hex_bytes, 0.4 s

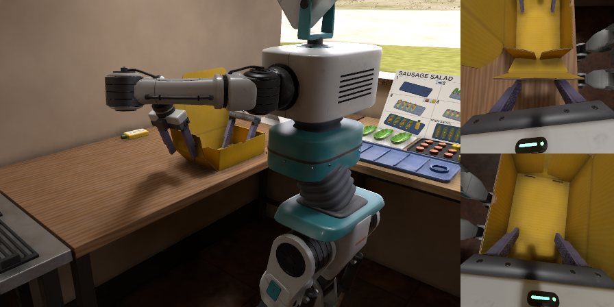R 21 532 1453, -29 91 -31, -73 0 68, 96. L -161 474 1259, 26 93 27, 82 -6 -57, 88. Base. Camera 550, 0 36 93, 100 0 0

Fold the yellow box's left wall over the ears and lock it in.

8008008008008008003FCB3B87081C878810564504800800800
